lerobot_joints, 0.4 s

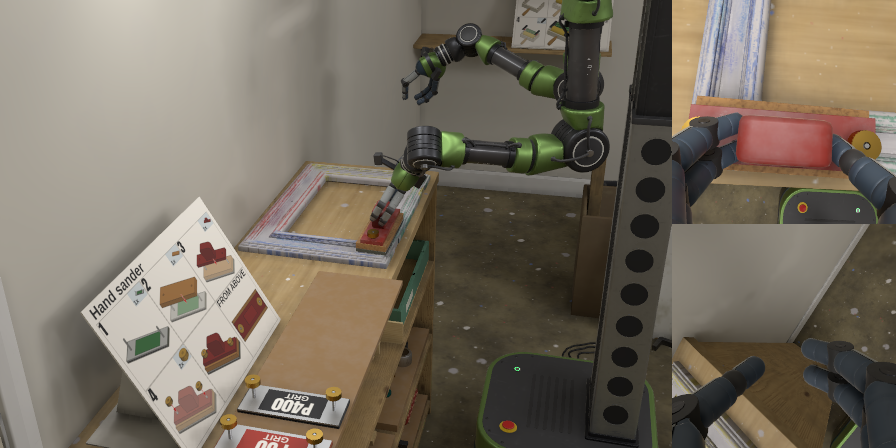R joints 26 -9 118 45 -63 105, 524 -342 1025, 49 -13 -86, -73 -61 -32, 28, tips 0 -24 145, 12 22 146, -12 22 147. L joints 24 -11 111 48 -93 60, 468 275 948, 49 -1 -87, -2 -100 0, 58, tips 0 38 145, 12 -38 146, -12 -36 146. Torso joints 756. Base. Camera 64 1941 1781, 27 -85 -45, -96 -28 -3
{"right_j1.pos": 25.5, "right_j2.pos": -9.4, "right_j3.pos": 118.1, "right_j4.pos": 44.6, "right_j5.pos": -62.8, "right_j6.pos": 105.5, "right_grip.pos": 23, "right_thumb_x.pos": 0.0, "right_thumb_y.pos": -23.6, "right_thumb_z.pos": 145.2, "right_index_x.pos": 11.5, "right_index_y.pos": 21.9, "right_index_z.pos": 146.5, "right_middle_x.pos": -11.5, "right_middle_y.pos": 22.1, "right_middle_z.pos": 146.6, "left_j1.pos": 24.4, "left_j2.pos": -11.5, "left_j3.pos": 111.3, "left_j4.pos": 47.9, "left_j5.pos": -93.0, "left_j6.pos": 59.5, "left_grip.pos": 46, "left_thumb_x.pos": 0.0, "left_thumb_y.pos": 38.2, "left_thumb_z.pos": 144.7, "left_index_x.pos": 11.5, "left_index_y.pos": -37.5, "left_index_z.pos": 145.9, "left_middle_x.pos": -11.5, "left_middle_y.pos": -35.9, "left_middle_z.pos": 145.9, "t1.pos": 755.7, "forward.pos": 0.0, "left.pos": 0.0, "turn_left.pos": 0.0}

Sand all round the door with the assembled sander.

{"right_j1.pos": 25.5, "right_j2.pos": -9.4, "right_j3.pos": 118.0, "right_j4.pos": 44.6, "right_j5.pos": -62.8, "right_j6.pos": 105.5, "right_grip.pos": 23, "right_thumb_x.pos": 0.0, "right_thumb_y.pos": -23.6, "right_thumb_z.pos": 145.1, "right_index_x.pos": 11.5, "right_index_y.pos": 22.1, "right_index_z.pos": 146.6, "right_middle_x.pos": -11.5, "right_middle_y.pos": 21.4, "right_middle_z.pos": 146.4, "left_j1.pos": 9.8, "left_j2.pos": -15.2, "left_j3.pos": 114.5, "left_j4.pos": 44.9, "left_j5.pos": -82.3, "left_j6.pos": 69.0, "left_grip.pos": 34, "left_thumb_x.pos": 0.0, "left_thumb_y.pos": 10.1, "left_thumb_z.pos": 138.6, "left_index_x.pos": 11.5, "left_index_y.pos": -11.7, "left_index_z.pos": 139.1, "left_middle_x.pos": -11.5, "left_middle_y.pos": -12.9, "left_middle_z.pos": 140.5, "t1.pos": 755.6, "forward.pos": 0.1, "left.pos": 0.1, "turn_left.pos": 0.0}
